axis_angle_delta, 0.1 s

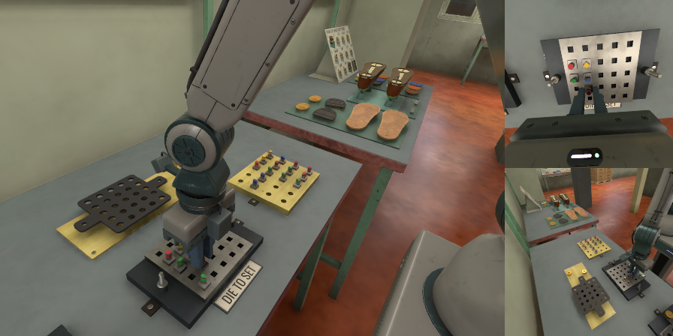R 441 144 57, 0 0 -100, 9 -100 0, 15. Base. Camera 208 360 448, 48 -69 -55, -78 -62 9

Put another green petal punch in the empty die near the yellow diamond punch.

position: 0.2 -0.8 2.0; gripper: 1.9
base: 0.0 0.0 0.0
